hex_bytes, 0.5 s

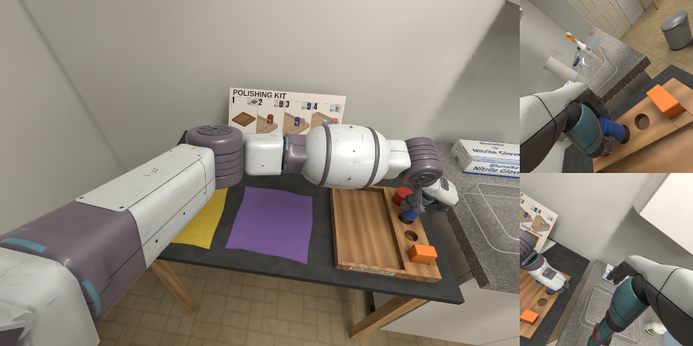R 614 293 277, 0 100 0, 24 0 97, 119, tips 21 -14 152, 30 130 154, 6 130 155. L 469 582 407, 2 96 27, -100 0 8, 36, tips 21 -28 153, 30 -84 154, 6 -84 154. Base. Head 14 47. Camera 685, 0 73 68, 100 0 0

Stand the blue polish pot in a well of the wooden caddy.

8008008008008008000008008008008008008008008008008B783F8468045037FED38800800800800800800800800800800800800800800
